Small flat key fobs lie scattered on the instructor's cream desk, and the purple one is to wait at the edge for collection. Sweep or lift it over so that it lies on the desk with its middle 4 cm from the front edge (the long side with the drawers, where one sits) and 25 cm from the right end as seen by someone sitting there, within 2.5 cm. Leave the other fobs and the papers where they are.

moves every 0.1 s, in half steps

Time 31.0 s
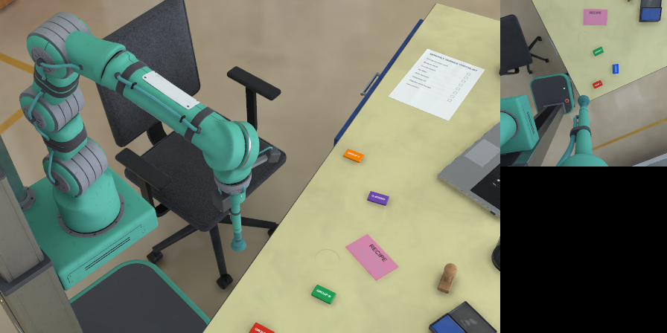C549 R483789447500600500567500425040e404692497

R500498500
R508502507
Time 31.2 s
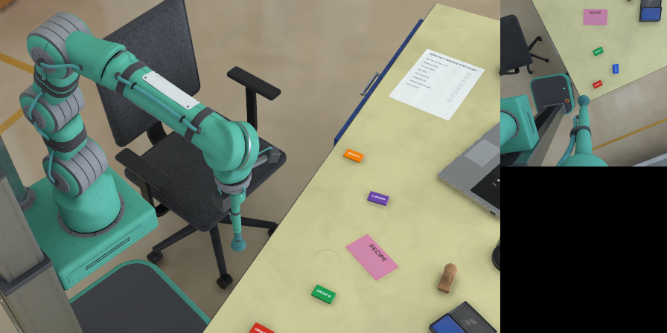C549 R483789447500600500567500425040e404692497

R518506517
R536512533
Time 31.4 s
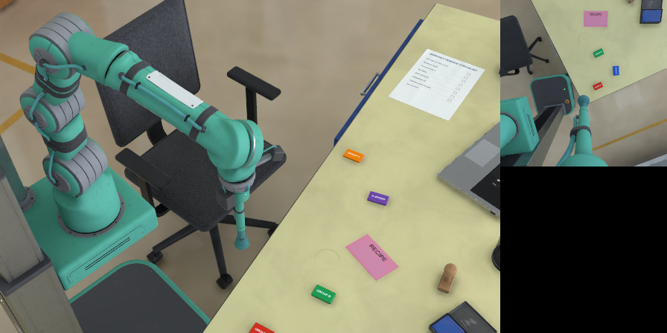C549 R486790449500600500567500425040e405692497

R553518549
R567524561
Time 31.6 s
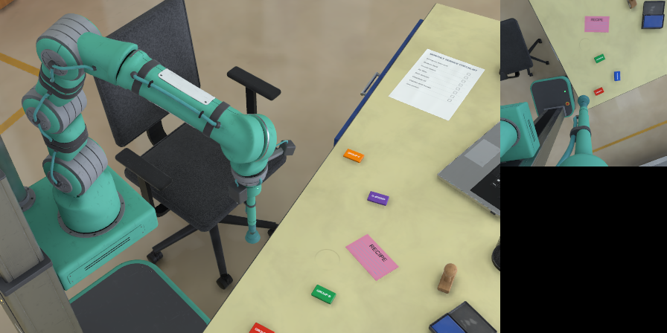C549 R492792455500600500567500426040e408693497

R575526568
R578530570
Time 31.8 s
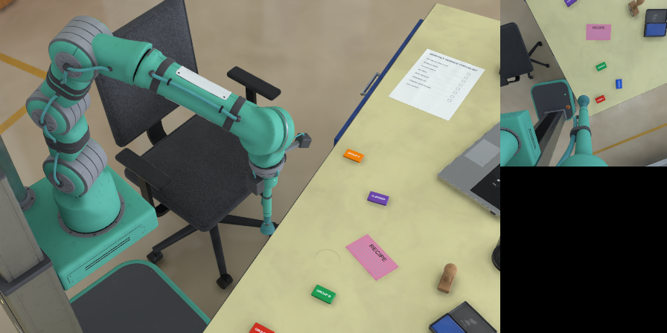C549 R499795461499600500567500426040e413694497

R578530570
R578528570
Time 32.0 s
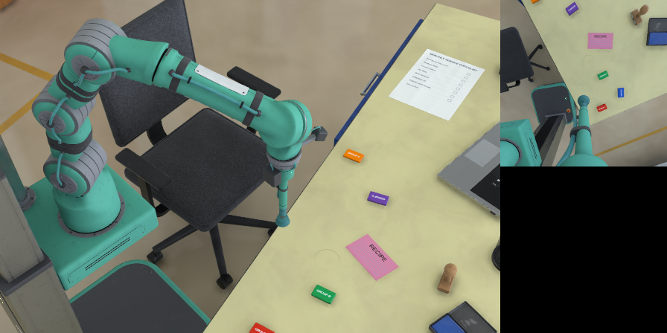C549 R510799471499600499567500426040e420696497

R578528570
R578528570
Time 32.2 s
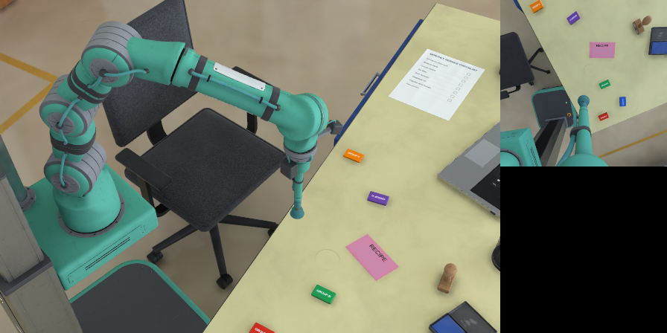C549 R516801477499600499567500425040e427699498

R578528570
R577528569
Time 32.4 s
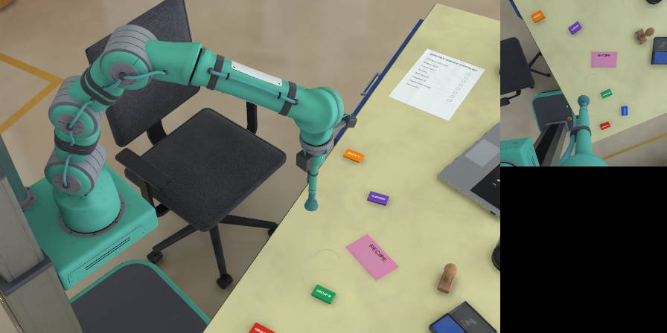C549 R527806486499600499567500426040e434703500

R577528569
R578526570
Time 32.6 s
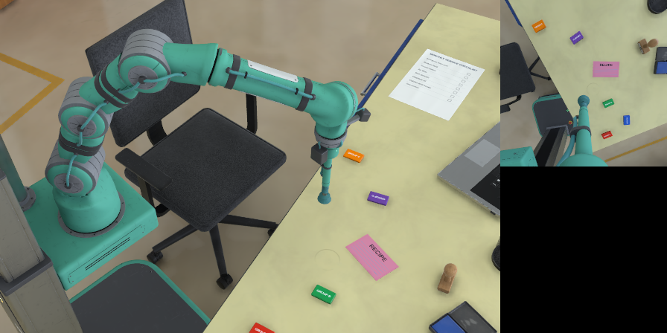C549 R536809494499600500567500425040e442707502

R578526570
R577528569
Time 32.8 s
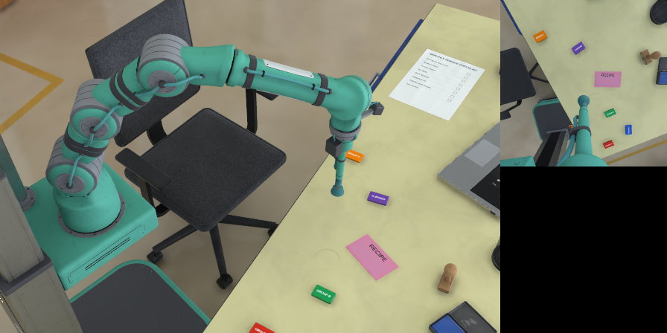C549 R543811500499600500567500426040e450713505

R577528569
R575528568
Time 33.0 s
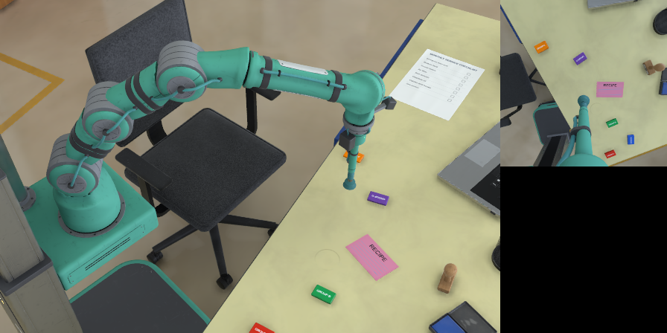C549 R553815510499600500567500426040e457719508

R570530563
R564530555
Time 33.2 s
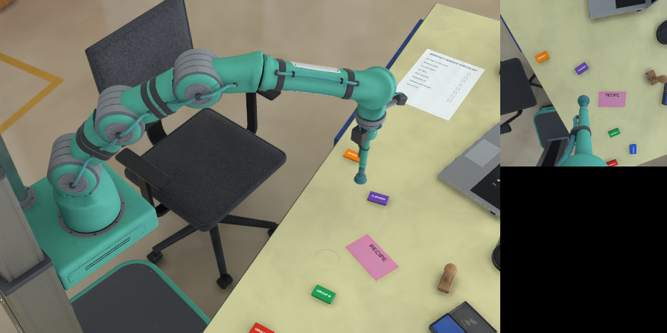C549 R561819517499600500567500425040e465727511

R556532548
R551536541
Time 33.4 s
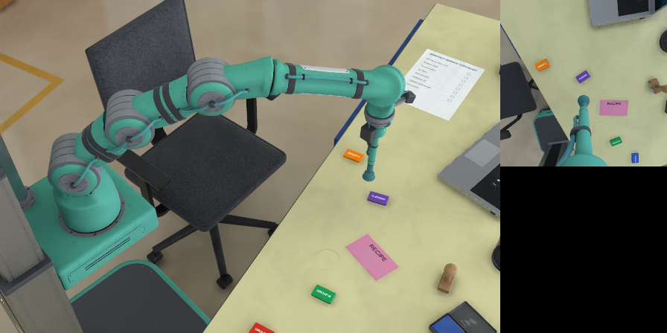C549 R567823522499600500567500425040e470735514

R546540536
R540548531
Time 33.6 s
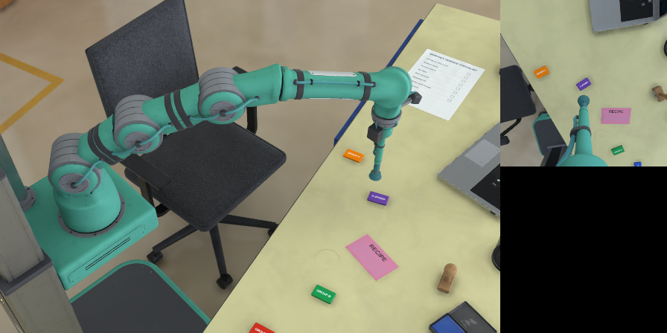C549 R571827525499600500567500425040e475744516

R534552525
R524544515
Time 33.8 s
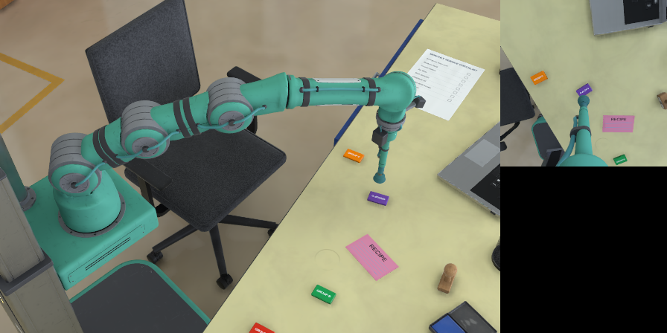C549 R575833528499600500567500425040e479753518

R513530505
R506516501
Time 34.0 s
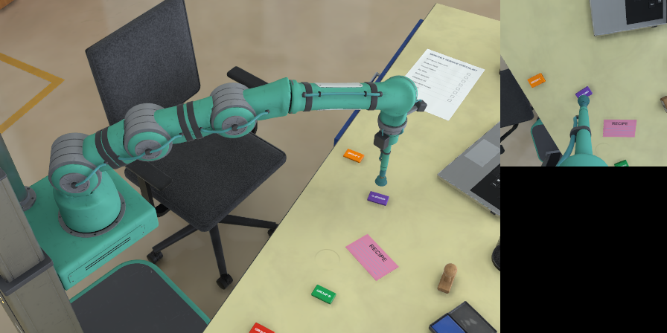C549 R576837529500600500567500426040e481757518

R502506501
R500500500
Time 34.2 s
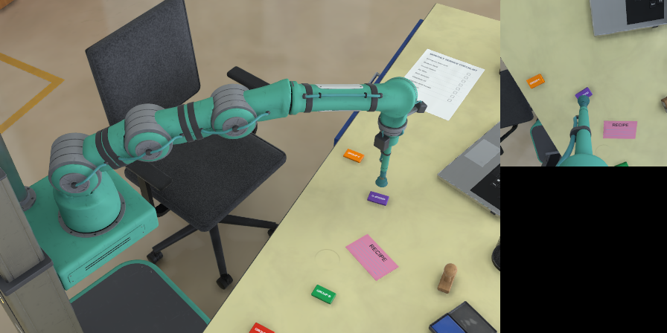C549 R577838529500600500567500426040e481758518

hold
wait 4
R496496500
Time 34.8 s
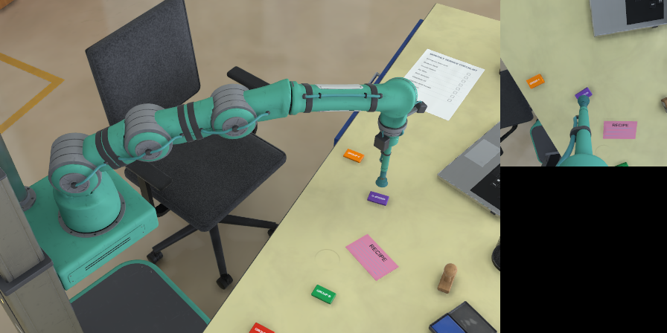C549 R577838529500600500567500426040e481758518

R496494500
hold
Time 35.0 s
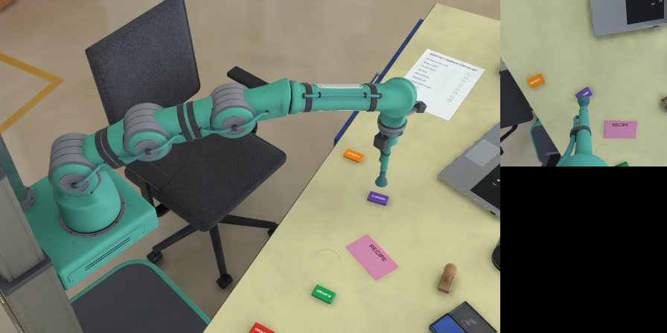C549 R577838529500600500567500426040e481757518

hold
R498498499
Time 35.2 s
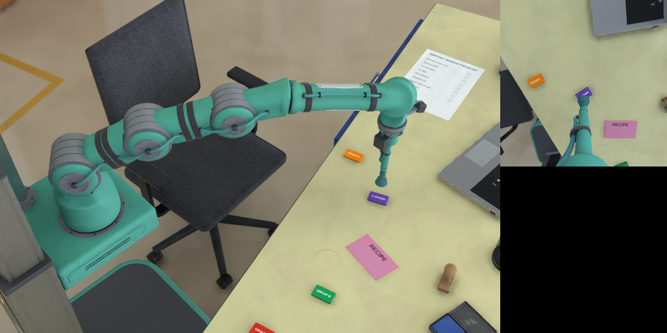C549 R577838529500600500567500426040e481757518

R498508499
R496520498
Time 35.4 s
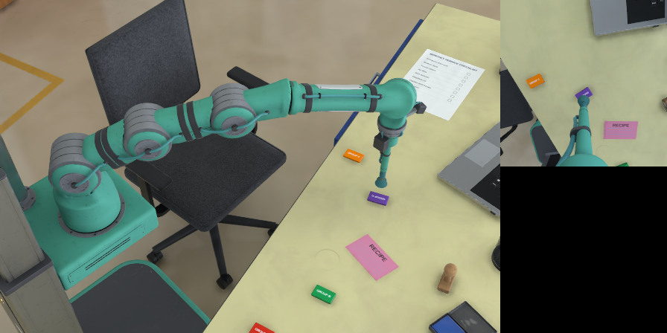C549 R576839529500600500567500426040e481758518

R496538498
R496548498
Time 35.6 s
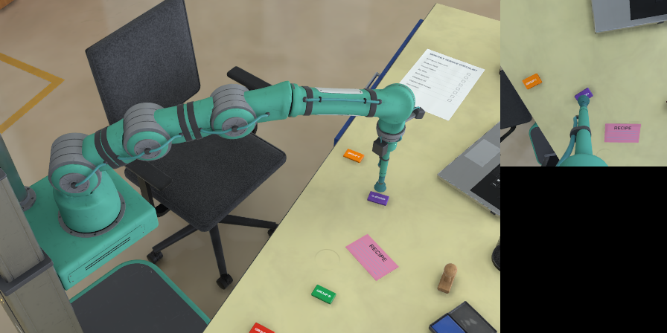C549 R576843529500600500567500425040e481758518

R498548499
R500536500
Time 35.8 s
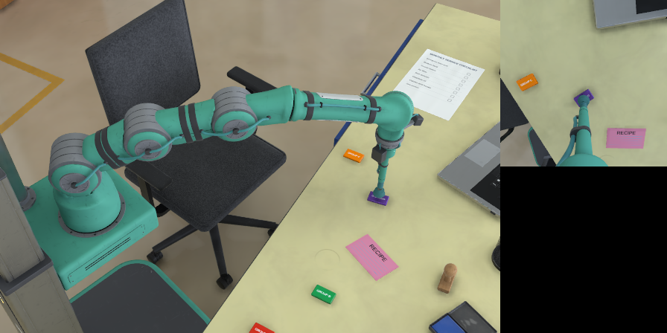C549 R576849529500600500567500426040e481760518

R498526499
R497516501
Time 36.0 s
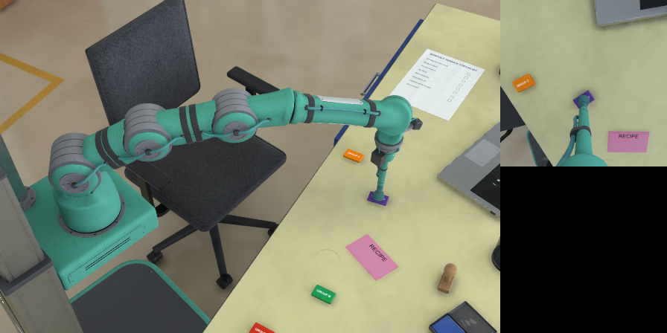C549 R576853529500600500567500425040e481761518

R498510499
R498510499
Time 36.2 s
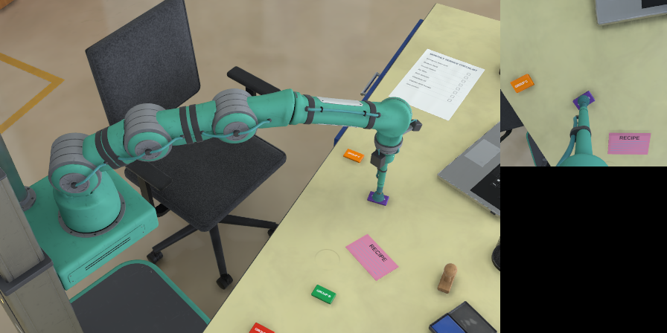C549 R576854529500600500567500426040e482762518

R498506499
hold
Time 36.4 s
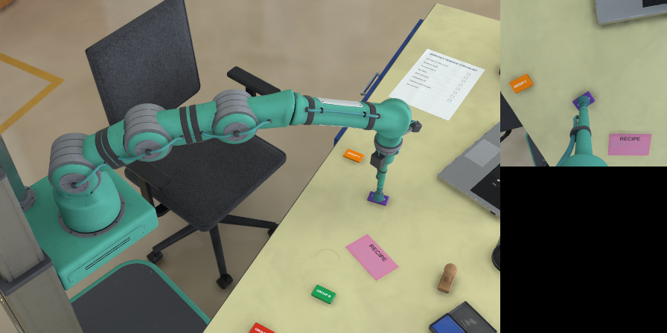C549 R576854529500600500567500426040e482762518

R498500499500500500460
hold
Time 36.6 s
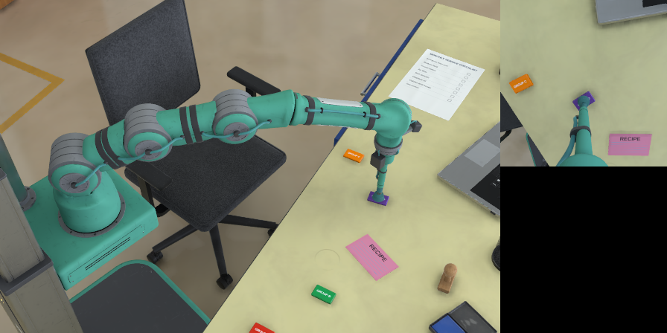C549 R576854529500600500567500426040e482762518

hold
hold
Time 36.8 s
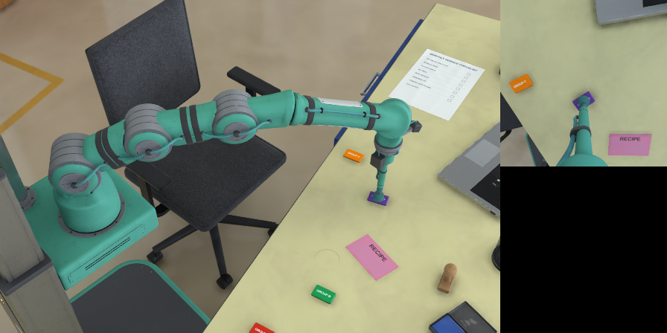C549 R576854529500600500567500426000e482762518

hold
hold
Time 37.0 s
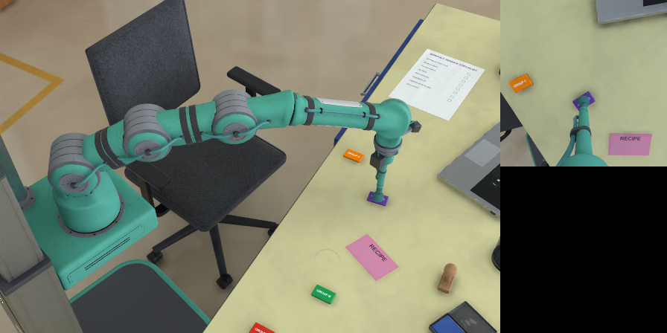C549 R576854528500600500567500426000e482763518

R502496501
R502490501
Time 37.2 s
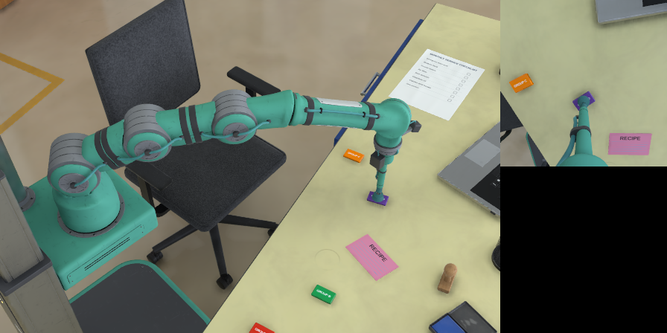C549 R576854528500600500567500425000e482763518

R502480501
R500462500
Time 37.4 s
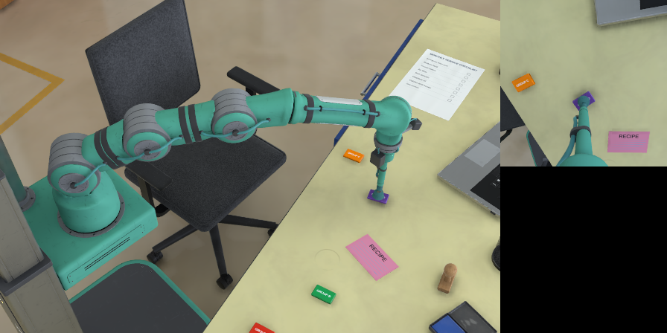C549 R576852528500600500567500425000e482762518

R500450500
R502450501
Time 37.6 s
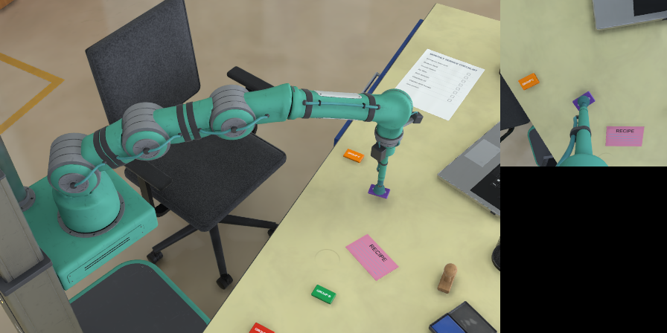C549 R576845528500600500567500426000e481759518

R500464500
R500482500
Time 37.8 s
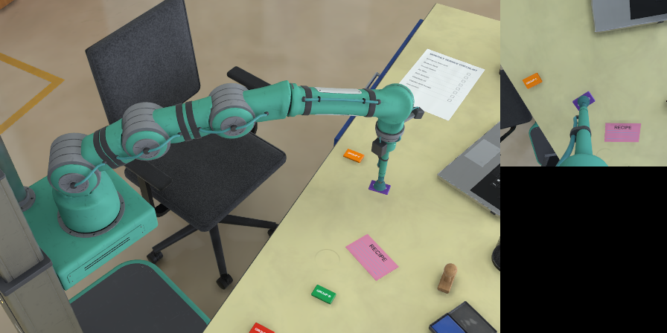C549 R576843528500600500567500425000e481758518

hold
hold
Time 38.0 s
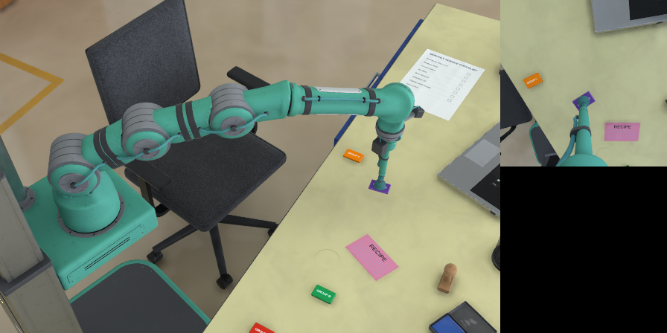C549 R576842528500600500567500425000e481758518

R502500501
R500498500
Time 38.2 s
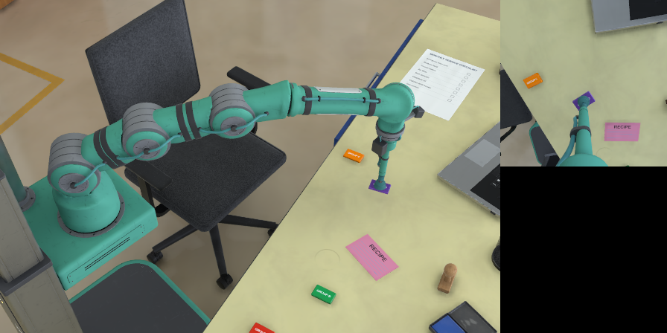C549 R576842528500600500567500425000e481758518

R490498493
R477496483
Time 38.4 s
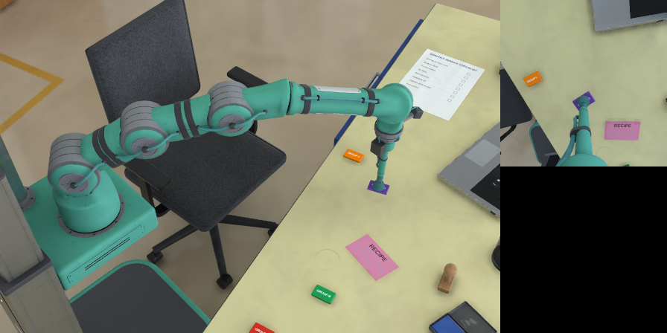C549 R574842527500600500567500426000e480756518

R463492476
R453492470
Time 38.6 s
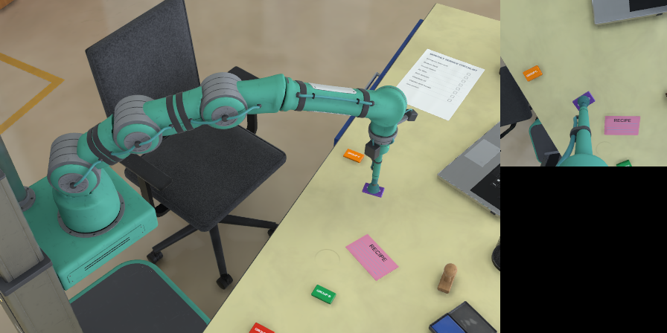C549 R570841524501600500567500426000e477748516

R447494464
R440494460
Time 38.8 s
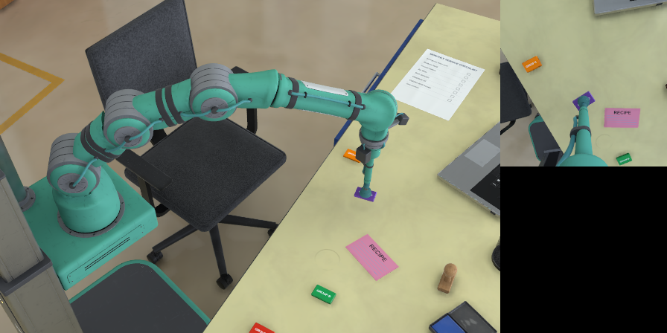C549 R565840521501600500567500426000e472740514

R434494458
R428494452
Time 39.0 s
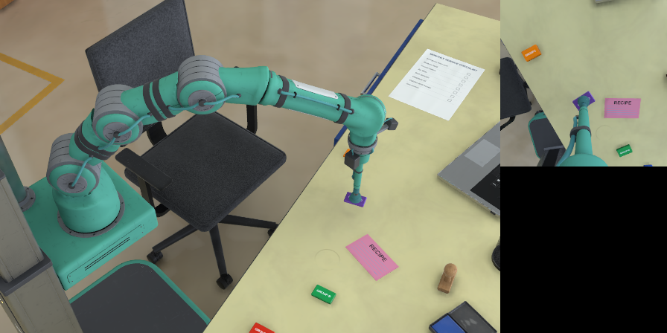C549 R556840515501600500567500425000e466732512

R420496446
R415498443
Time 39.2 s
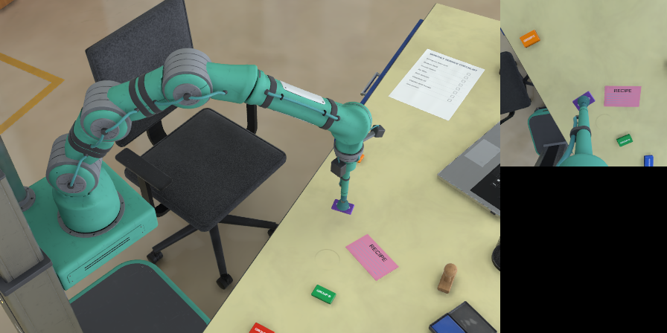C549 R547839509501600500567500425000e460725509

R412500443
R412500443
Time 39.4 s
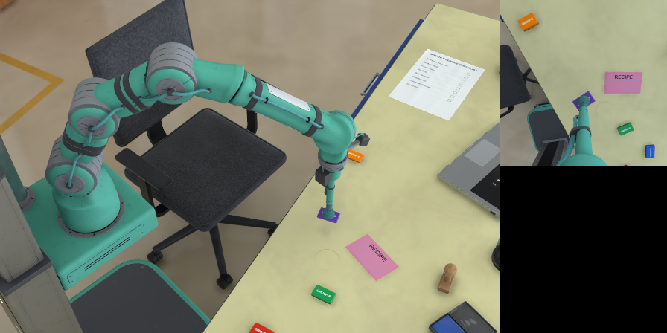C549 R537839502501600501567500426000e453719506

R414500444
R415500443
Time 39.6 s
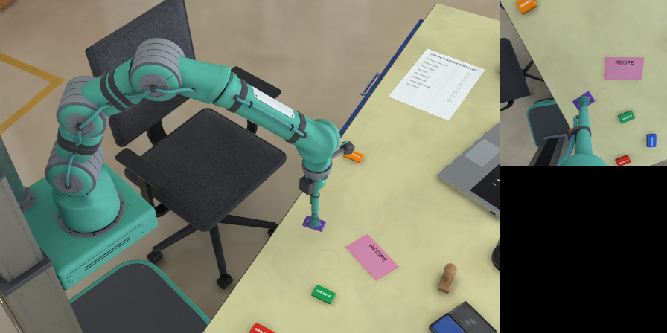C549 R527839496501600500567500426000e446714503

R415498443
R415500443
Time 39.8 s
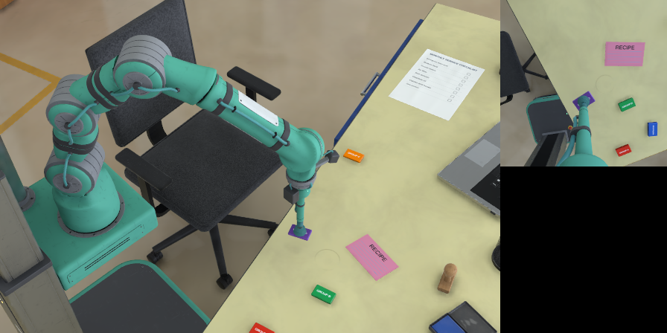C549 R517839489501600501567500425000e440710501

R415500443
R418514446
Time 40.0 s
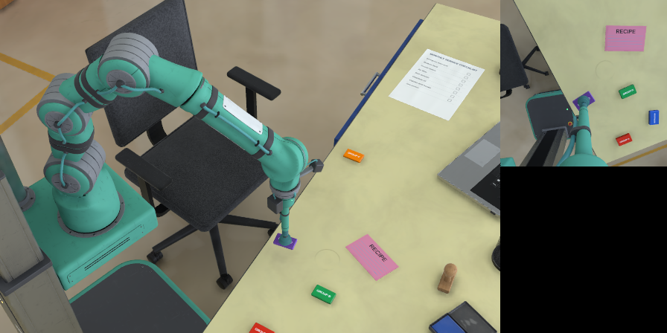C549 R508840483501600501567500426000e433707499

R425530450
R447546464
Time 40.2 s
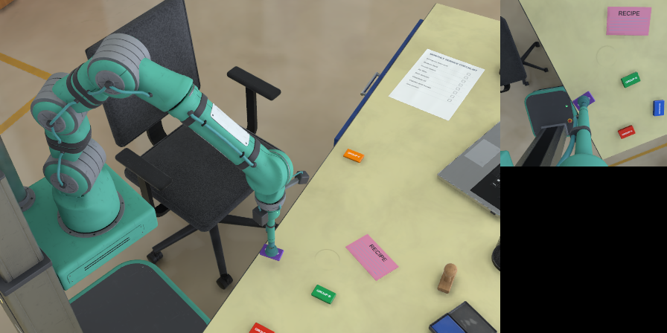C549 R500844478501600501567500426000e429705497

R472554480
R490548493
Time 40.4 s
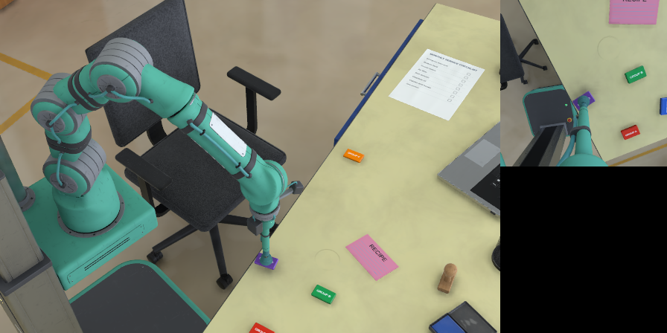C549 R497850476500600500567500426000e430707495

R498534499
R502520501
